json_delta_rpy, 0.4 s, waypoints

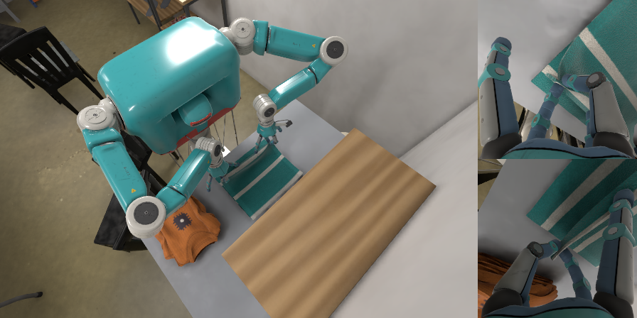R 287 -58 69, 17 -1 -99, 99 4 17, 0, tips 0 -2 123, 85 0 118, 0 11 121, -75 0 122. L 283 201 67, 16 1 -99, 99 5 16, 1, tips 0 17 121, 76 0 122, 0 3 122, -76 0 122. Base. Camera 619 -172 949, -36 22 -90, 64 77 -7

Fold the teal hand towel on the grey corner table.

{"right": {"position": {"x": -14.0, "y": -0.5, "z": -29.9}, "rotation": {"roll": 0.0, "pitch": 0.8, "yaw": 0.0}, "thumb": {"thumb_x": 0.0, "thumb_y": 28.2, "thumb_z": -25.3}, "index": {"index_x": 0.6, "index_y": 0.0, "index_z": -0.3}, "middle": {"middle_x": 0.0, "middle_y": -36.5, "middle_z": -32.5}}, "left": {"position": {"x": -14.4, "y": -0.3, "z": -30.5}, "rotation": {"roll": 0.0, "pitch": 0.3, "yaw": 0.0}, "grip": 0.00, "thumb": {"thumb_x": 0.0, "thumb_y": -25.7, "thumb_z": -17.5}, "index": {"index_x": -0.3, "index_y": 0.0, "index_z": 0.2}, "middle": {"middle_x": 0.0, "middle_y": 34.8, "middle_z": -38.5}, "ring": {"ring_x": 0.7, "ring_y": 0.0, "ring_z": -0.2}}}
